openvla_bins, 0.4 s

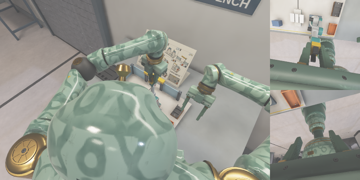R 263 108 691, -32 85 42, 76 50 -42, 70. L 87 -53 702, 6 60 80, 69 55 -46, 22. Base. Camera 909, -7 -57 -82

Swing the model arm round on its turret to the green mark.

128 128 128 128 128 128 162 126 125 130 134 178 199 41 128 128 128
